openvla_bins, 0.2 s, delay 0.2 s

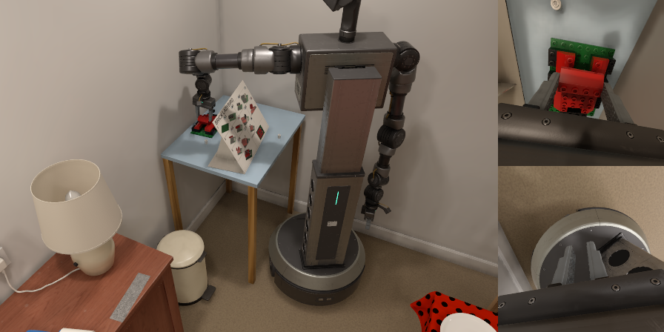R 630 315 2124, 1 87 50, -38 47 -80, 20. L -237 -259 2129, -6 75 65, -91 -30 27, 63. Base. Camera 2042, 0 -77 -63

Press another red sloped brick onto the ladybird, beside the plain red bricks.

128 128 128 128 128 128 45 128 128 128 128 128 128 121 128 128 128
